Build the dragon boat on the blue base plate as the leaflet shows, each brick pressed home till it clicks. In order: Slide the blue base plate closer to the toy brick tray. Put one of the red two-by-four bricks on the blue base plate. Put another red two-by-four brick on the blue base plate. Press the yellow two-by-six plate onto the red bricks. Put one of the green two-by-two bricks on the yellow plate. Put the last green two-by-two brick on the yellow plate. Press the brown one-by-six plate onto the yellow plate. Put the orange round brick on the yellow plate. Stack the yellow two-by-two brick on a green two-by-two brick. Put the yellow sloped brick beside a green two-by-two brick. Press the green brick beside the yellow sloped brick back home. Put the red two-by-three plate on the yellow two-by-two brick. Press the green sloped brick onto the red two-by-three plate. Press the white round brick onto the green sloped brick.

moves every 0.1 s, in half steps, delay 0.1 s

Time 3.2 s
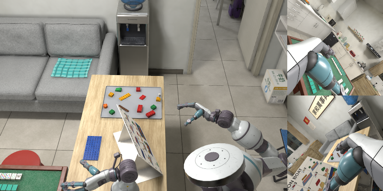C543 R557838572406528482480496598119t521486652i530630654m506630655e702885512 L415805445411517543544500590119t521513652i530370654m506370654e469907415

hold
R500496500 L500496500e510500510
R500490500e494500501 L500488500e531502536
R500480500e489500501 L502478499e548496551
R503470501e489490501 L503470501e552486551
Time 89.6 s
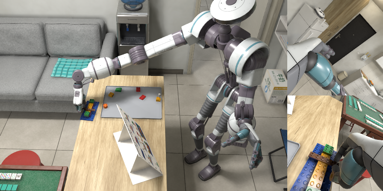C543 R387891634510599504479506402005t524539633i527574635m509556580e487811688 L599771449430516431430500571119t521514652i530370654m506370654e642867550

Rt500497500i499506500m500498509
Rm500500507
Rm499500505
hold
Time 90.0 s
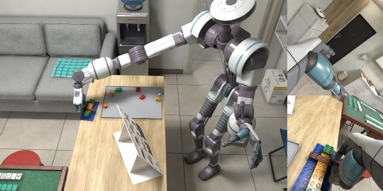C543 R387891634510599504479506402010t524536633i526580635m509554591e487811688 L599771449430516431430500571119t521514652i530370654m506370654e642867550

Rm500500502
hold
hold
R502486499500504500500t500504500i501496500
R504474500498508501500t500505500i501495500
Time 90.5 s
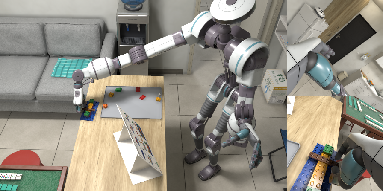C543 R387890633510599504478506403009t524537633i526579636m509554592e488813690 L599771449430516431430500571119t521514652i530370654m506370654e643867550

R506480503499518503500i501495500
R511492503499528503500t500503500i500495500
R513500500497534504500
R511500499498534505500t500503500
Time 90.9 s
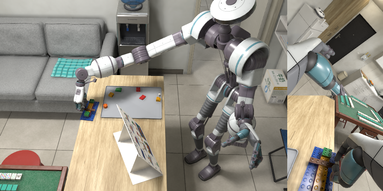C543 R389887634509600501460505409001t524542634i527573636m509554592e494822703 L599771449430516431430500571119t521514652i530370654m506370654e643867550

R512500501500532504500t500499500
R513500500500532504500t500501499i500497499m500500499
R512502501498534505500t500501500i500499500m500500501
R513502500498534505500t500501500i500499500m500500501
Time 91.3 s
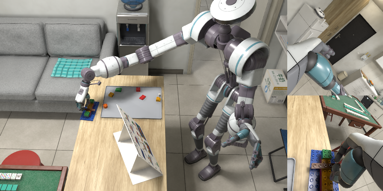C543 R391887634506600500440504420000t524542633i527571635m509554592e498827711 L599771449430516431430500571119t521514652i530370654m506370654e643867550

R513502500500532504500t500502500i500501500
R512502501502532504500
R511502499502534504500
R512500498500532504500
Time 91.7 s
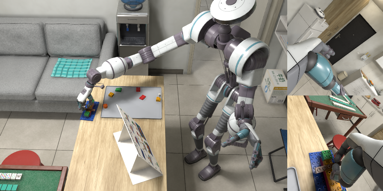C543 R394887634502600499420502440000t524544633i527572635m509554593e505833718 L599771449430516431430500571119t521514652i530370654m506370654e643867550

R512500498500530504500
R513502500502526504500e513512507
R509508500503516501500
R503516501
